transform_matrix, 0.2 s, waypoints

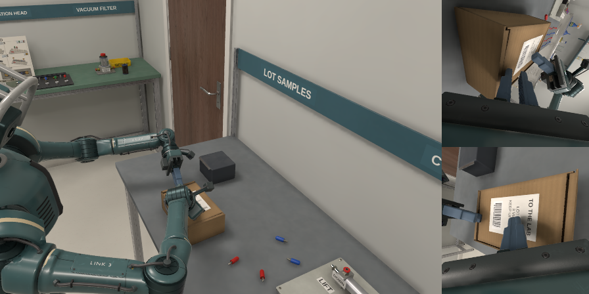R 549 28 96, 43 57 -70, 35 -82 -46, 0. L 547 148 98, -11 -87 -48, 3 -48 87, 13. Base. Camera 194 -848 864, 40 77 -50, 89 -45 2
right matrix: 0.833 0.349 0.430 0.549 0.046 -0.817 0.575 0.028 0.552 -0.458 -0.697 0.096; gripper: 0.000
left matrix: 0.993 0.033 -0.111 0.547 -0.081 -0.484 -0.871 0.148 -0.082 0.874 -0.478 0.098; gripper: 0.013
base: 0.000 0.000 0.000

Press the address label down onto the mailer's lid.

right matrix: 0.838 0.349 0.420 0.551 0.050 -0.814 0.578 0.063 0.544 -0.464 -0.700 0.090
left matrix: 0.992 0.039 -0.119 0.546 -0.084 -0.493 -0.866 0.146 -0.092 0.869 -0.486 0.091; gripper: 0.014
